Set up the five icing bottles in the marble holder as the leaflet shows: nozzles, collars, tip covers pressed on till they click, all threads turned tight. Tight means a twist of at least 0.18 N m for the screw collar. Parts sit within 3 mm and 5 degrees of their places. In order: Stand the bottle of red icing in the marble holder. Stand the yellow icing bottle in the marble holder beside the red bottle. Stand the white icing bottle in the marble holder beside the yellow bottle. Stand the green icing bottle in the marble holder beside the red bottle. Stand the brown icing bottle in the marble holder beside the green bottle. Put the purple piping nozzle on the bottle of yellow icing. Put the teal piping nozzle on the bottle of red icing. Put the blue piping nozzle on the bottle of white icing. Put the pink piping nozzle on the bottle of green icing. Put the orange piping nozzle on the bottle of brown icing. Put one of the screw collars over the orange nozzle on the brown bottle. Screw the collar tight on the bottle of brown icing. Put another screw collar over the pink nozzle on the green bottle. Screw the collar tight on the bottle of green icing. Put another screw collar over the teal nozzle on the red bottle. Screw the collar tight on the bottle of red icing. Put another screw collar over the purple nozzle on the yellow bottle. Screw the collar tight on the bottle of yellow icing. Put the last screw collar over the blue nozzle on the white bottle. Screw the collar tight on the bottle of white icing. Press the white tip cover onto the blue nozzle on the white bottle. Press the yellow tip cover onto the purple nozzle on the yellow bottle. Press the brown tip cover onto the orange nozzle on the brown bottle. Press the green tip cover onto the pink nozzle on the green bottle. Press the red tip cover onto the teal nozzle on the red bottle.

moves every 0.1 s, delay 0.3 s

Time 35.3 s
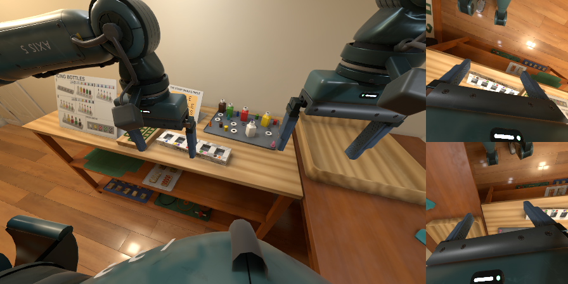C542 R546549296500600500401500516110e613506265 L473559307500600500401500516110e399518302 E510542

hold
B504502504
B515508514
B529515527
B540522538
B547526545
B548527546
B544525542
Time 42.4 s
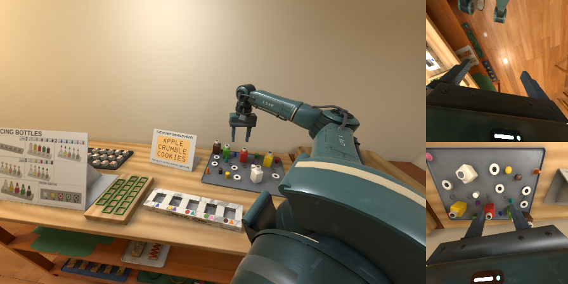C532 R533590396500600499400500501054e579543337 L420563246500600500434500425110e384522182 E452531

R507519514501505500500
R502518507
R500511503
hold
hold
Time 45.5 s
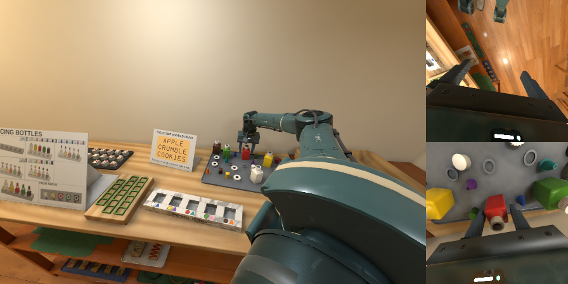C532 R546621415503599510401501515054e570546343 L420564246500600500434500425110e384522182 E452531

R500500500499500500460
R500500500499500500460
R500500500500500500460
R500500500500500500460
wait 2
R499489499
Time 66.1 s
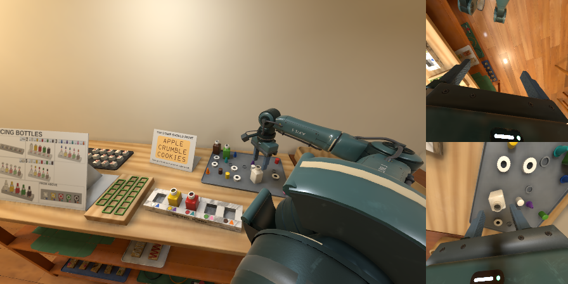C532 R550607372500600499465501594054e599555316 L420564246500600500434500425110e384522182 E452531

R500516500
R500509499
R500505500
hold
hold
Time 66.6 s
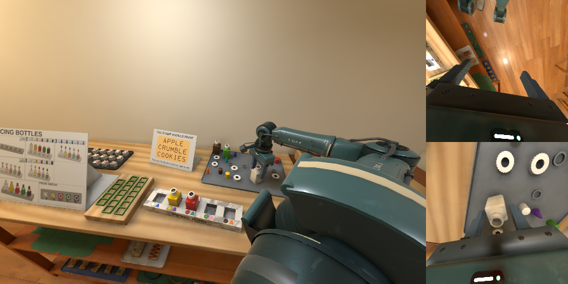C532 R550619372500600500465500594054e599555316 L420564246500600500434500425110e384522182 E452531

hold
R500500500500500500460
R500500500500500500460
R500500500500500500460
R500500500500500500460
hold
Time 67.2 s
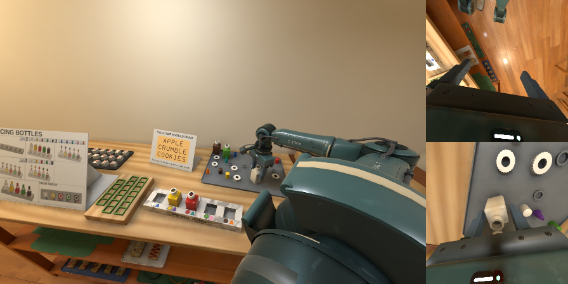C532 R550621372500600500465500594050e599555316 L420564246500600500434500425110e384522182 E452531

hold
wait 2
R499489499
R496479499e500503499
R488475497500497500500
R480475494500494500500
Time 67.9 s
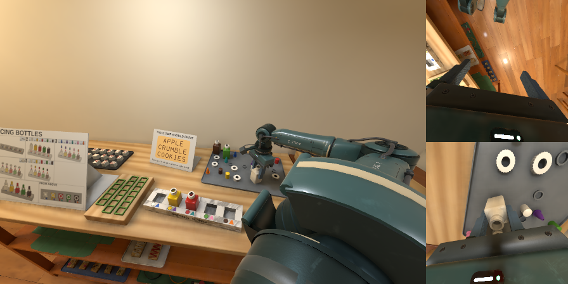C532 R550621372500600500465500594040e599555316 L420564246500600500434500425110e384522182 E452531

R468478491500491499500
R457481489500488499500
R450487488499487500500
R448493489499487500500
R447496491500486500500
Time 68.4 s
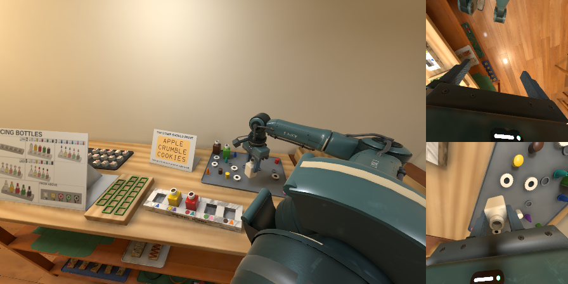C532 R539609369501600500456500590040e597554319 L420564246500600500434500425110e384522182 E452531

R447497494500486501500
R446497496500486501500
R446496498500486501500
R447495500500486500500e455482525
R446494502500487500500e452481522
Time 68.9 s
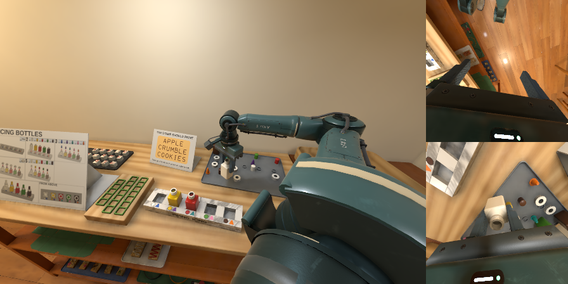C532 R512605364501600500434501575040e582546335 L420564246500600500434500425110e384522182 E452531

R446494503500487501500e450484518
R446496501500487501500
R447497498500486501500
R448498494500486500500
R450500487501486500500
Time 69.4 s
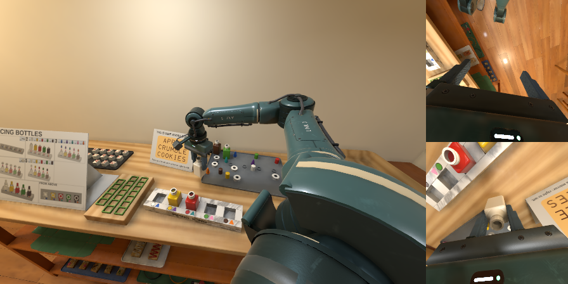C532 R483603364501600500418501557040e557536348 L420564246500600500434500425110e384522182 E452531

R453503480501487501500
R459505470500488501500e462497498
R467507465500489501500
R477508465500491500500
R485510470500494500500
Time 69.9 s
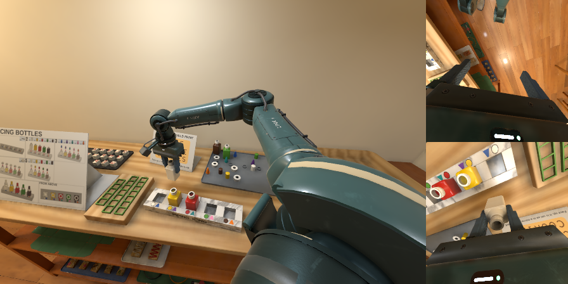C532 R456603358501600501406501534040e531534351 L420564246500600500434500425110e384522182 E452531

R492512480500497500500
R496512489500498500500
R499508496
hold
R500500500
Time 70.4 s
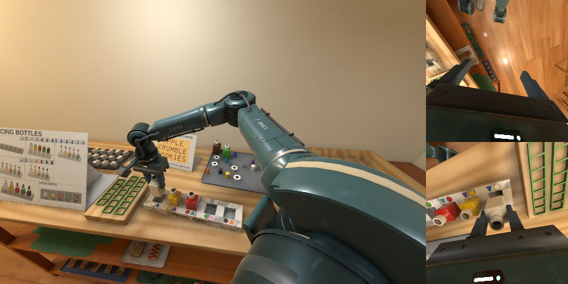C532 R447609343501600501403501523040e518534349 L420564246500600500434500425110e384522182 E452531

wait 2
R500501499
R501503499499500501500
R501504499
R500505500
R499505500
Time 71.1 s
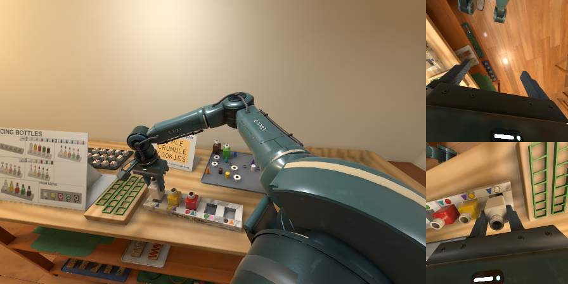C532 R447610342501600501402501522040e517535349 L420564246500600500434500425110e384522182 E452531

R500505500
R500505500
R500506500
R500506500
R500505500
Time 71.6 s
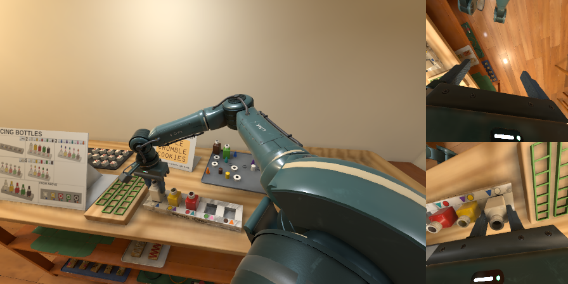C532 R447613342500600500402500522040e518537350 L420564246500600500434500425110e384522182 E452531

R500506500
R500505500
R500505500
R500505500
R500505500
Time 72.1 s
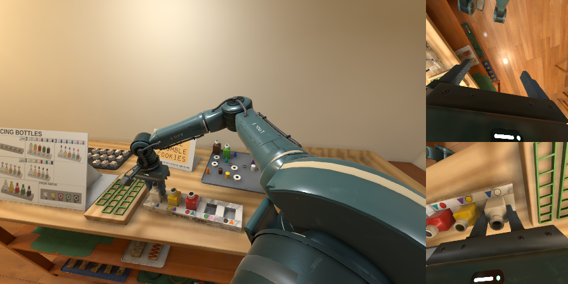C532 R447616342500600500402500522040e517538350 L420564246500600500434500425110e384522182 E452531

R500505500
hold
hold
R500500500
hold
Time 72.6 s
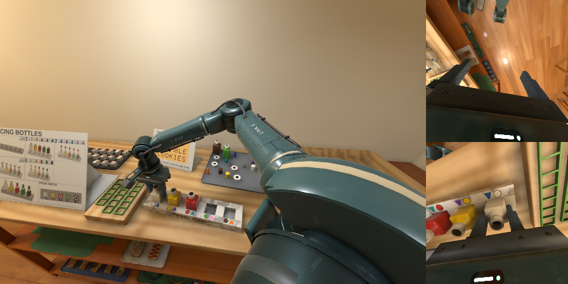C532 R447619342500600500402500522040e517540350 L420564246500600500434500425110e384522182 E452532

hold
hold
R500500500500500500512
hold
hold
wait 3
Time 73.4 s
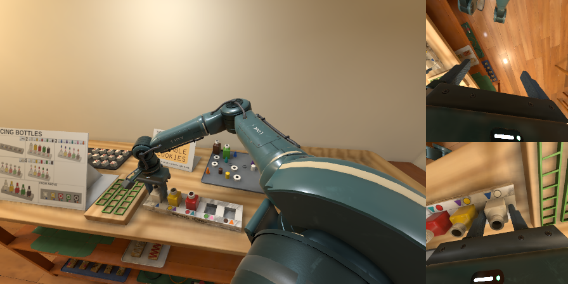C532 R447619342500600500402500522049e517540350 L420564246500600500434500425110e384522182 E452531

R500489500
R500478500
R501469501500500500503
R503468502
R508469508501499500500
R515474515
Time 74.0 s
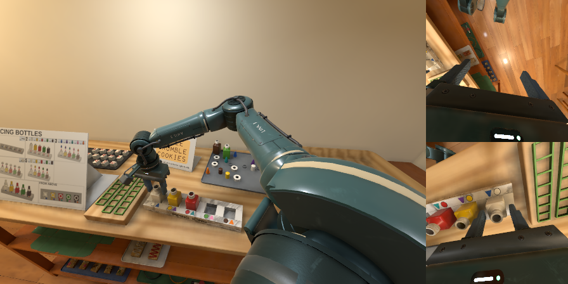C532 R447614342500600500402500522052e518538350 L420564246500600500434500425110e384522182 E452532

R524479525501499499500
R532483533501498499500
R536487537501498499500e534497501
R538492539502498500500e535498499
R538497539502498500500
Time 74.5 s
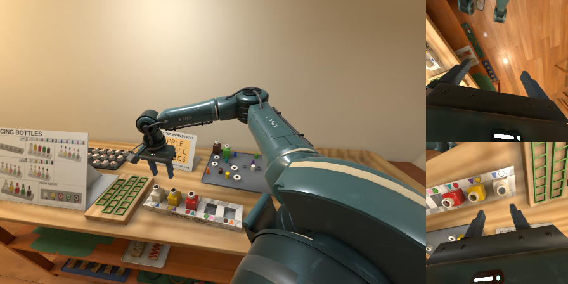C532 R455599350501600502402500521055e526532350 L420564246500600500434500425110e384522182 E452531

R538500539502498499500
R537501540502498499500
R538502539502498499500
R538502539501498499500
R537502539501498499500
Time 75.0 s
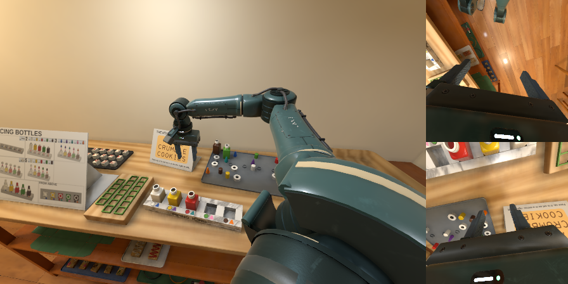C532 R475596371501600504401500517055e544533350 L420563246500600500434500425110e384522182 E452531

R537502539502498500500e516502496
R538501539502498500500
R538501539502498500500
R537502538502498499500
R536504537502498499500
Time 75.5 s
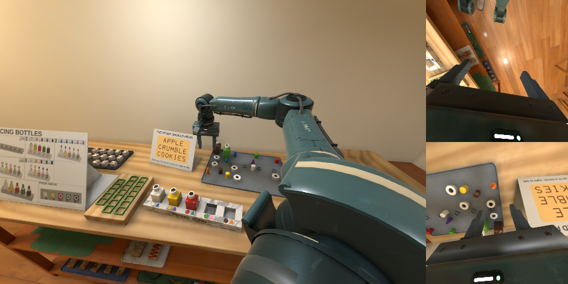C532 R495597392501600507401500513055e556536348 L420563246500600500434500425110e384522182 E452532

R534507535502498500500
R528510530502498500500
R521512523
R513514514
R506514507
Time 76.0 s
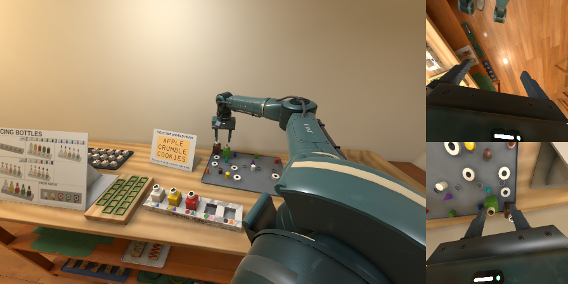C532 R514599412501600509400500509055e559539347 L420564246500600500434500425110e384522182 E452531

R502509503501500500500
R500503500
hold
R500500500
R500502500
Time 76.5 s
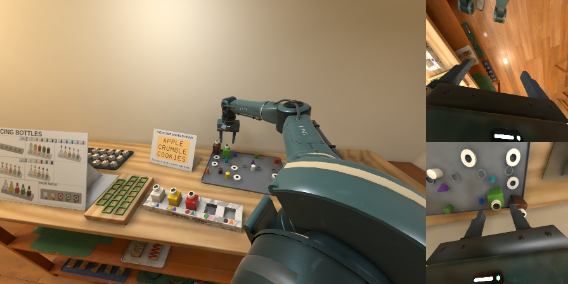C532 R519605417502599510400501508055e557541348 L420564246500600500434500425110e384522182 E452531

R500510500500501500500
R500519500500503500500
R500526500
R500529500e493505502
R500525500
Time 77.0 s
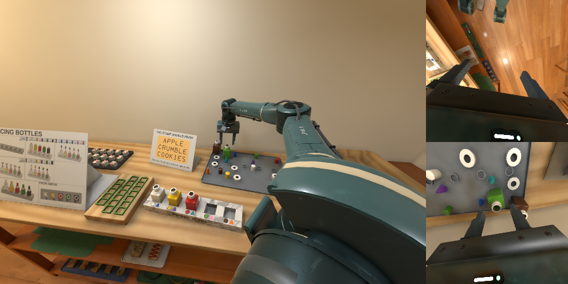C532 R519608417502599511400501509055e557541348 L420564246500600500434500425110e384522182 E452531

R500516501
R500509500
R500504500
hold
hold
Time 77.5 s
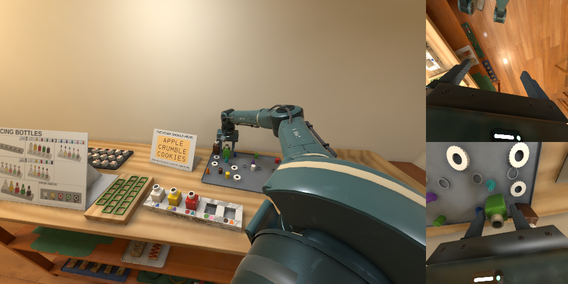C532 R519620417502599510401501511055e554544349 L420563246500600500434500425110e384522182 E452531

R500500500500500500460
R500500500500500500460
R500500500500500500460
R500500500500500500460
R500500500500500500490
R500500500500500500490
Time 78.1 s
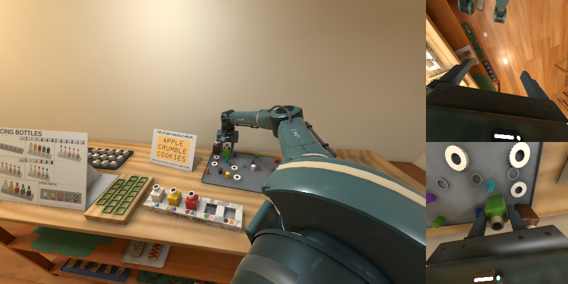C532 R519620417502599511401501511041e554545349 L420563246500600500434500425110e384522182 E452531

R500500500500500500490
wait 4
R500488500
R500477499
R499471495
R497471489
R494473477500501500500
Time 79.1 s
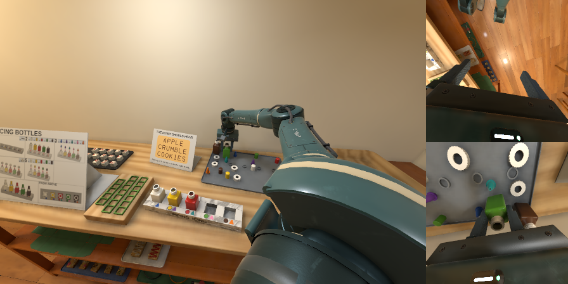C532 R519619417502599511401501510039e555544349 L420563246500600500434500425110e384522182 E452531

R492476465
R490482456500502500500
R488488450499502500500
R487494446499502499500
R487497445499502500500
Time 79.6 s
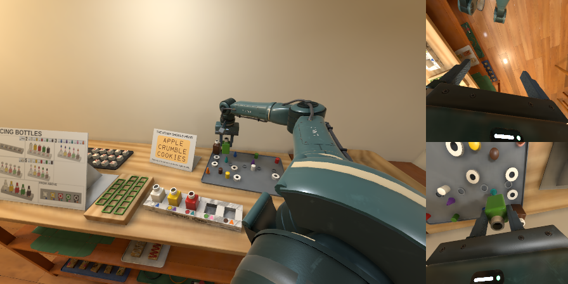C532 R516603405502599511401500512039e564540345 L420563246500600500434500425110e384522182 E452531

R487500446499502500500
R486501446499502500500
R486501446499502500500
R486501446499502500500
R487502446499502500500
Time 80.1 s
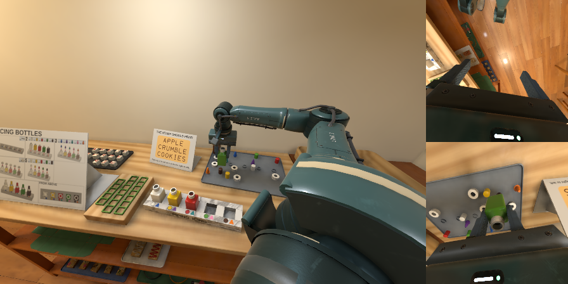C532 R510601380502599511401501515039e575543340 L420563246500600500434500425110e384522182 E452531

R487503446499502500500
R487505447499502500500e490495505
R487507449499502500500e484493509
R488509457e483494510
R491512466499501500500e483495509
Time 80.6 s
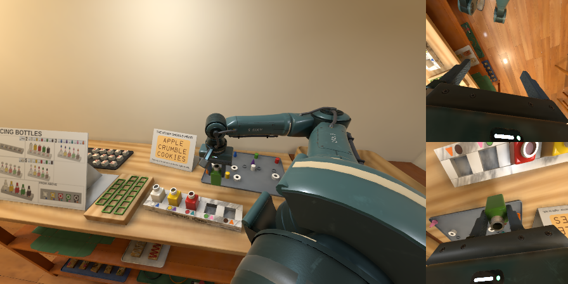C532 R502602348503599511402501519039e576543339 L420563246500600500434500425110e384522182 E452531

R495515478
R497515488
R499510495
hold
hold
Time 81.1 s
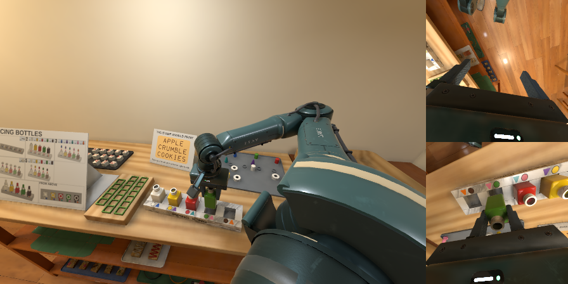C532 R498608330503599510402501521039e568541344 L420564246500600500434500425110e384522182 E452531

hold
R500500500
R500502500
R500503500
R500504500
R500505500
R500506500
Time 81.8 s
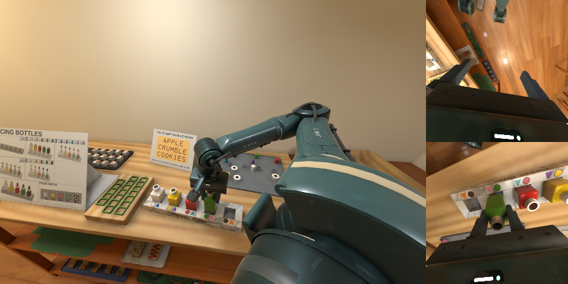C532 R498610330503599510402501521039e567541344 L420564246500600500434500425110e384522182 E452531

R500506500
R500506500
R500505500
R500505500
R500505500
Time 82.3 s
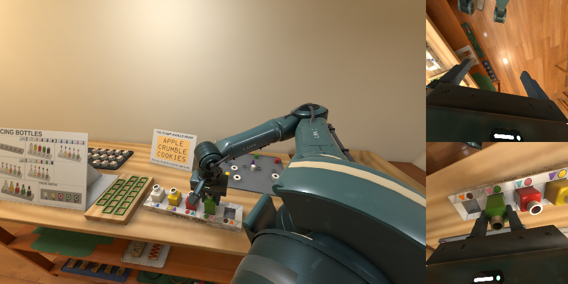C532 R498613330503599510402501521039e566542345 L420564246500600500434500425110e384522182 E452531

R500506500
R500506500
R500505500
R499505500
R499505500
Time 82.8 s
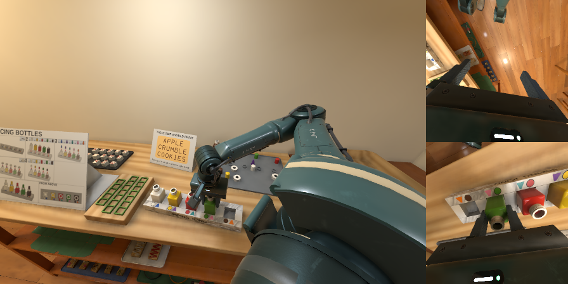C532 R498616330503599510402501521039e565543345 L420564246500600500434500425110e384522182 E452531

R500503500
R500500500
hold
hold
hold
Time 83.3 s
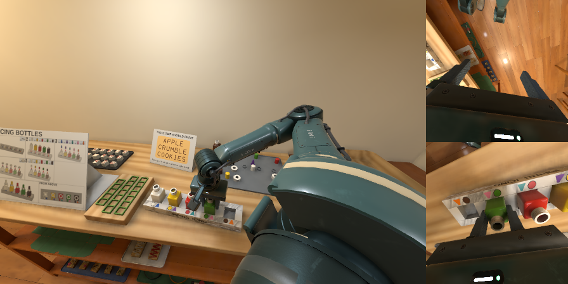C532 R498618330503599510402501521039e565543346 L420564246500600500434500425110e384522182 E452531

hold
hold
R500500500500500500512
hold
hold
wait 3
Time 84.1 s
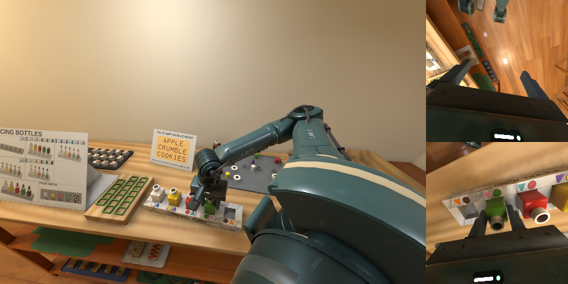C532 R498618330503599510402501521044e565543345 L420564246500600500434500425110e384522182 E452531

R501488500
R501475500500501500503
R500467501
R500467504501500500500
R502469514501501500500
R503474525502502499500
